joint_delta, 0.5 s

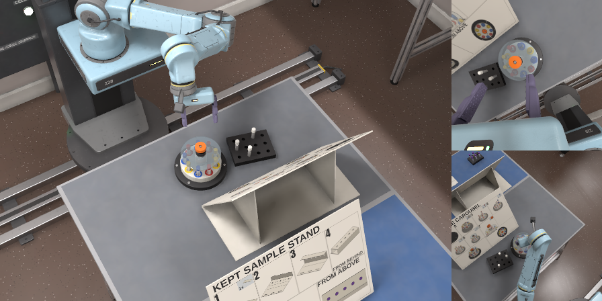R joints -46 89 -121 103 56 122 105, 618 17 193, 41 -15 -90, -37 -93 -1, 72. Torso joints 484. Camera 1476 -425 1445, -47 32 -82, 52 85 3

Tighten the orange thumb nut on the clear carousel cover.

R459505501694752455230500 T502
